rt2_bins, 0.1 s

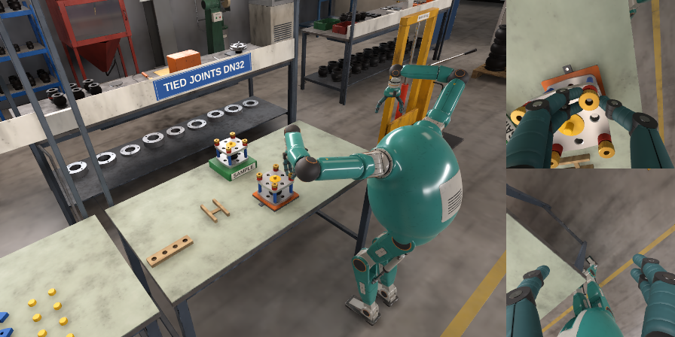R 367 -412 221, 0 0 -100, -66 -75 1, 121, tips 0 -70 145, 12 68 146, -12 68 147. L 376 374 141, 1 -1 -100, -94 33 -1, 20, tips 0 18 144, 12 -19 146, -12 -17 146. Base. Camera -565 1326 1111, 65 -50 -57, -63 -77 -5

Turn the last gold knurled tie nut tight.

0 128 128 128 128 128 128 12 128 128 128 128 128 128 128 128 128 128 128 128 128 128 128 246 128 131 130 128 126 130 128 126 130 128 128 128
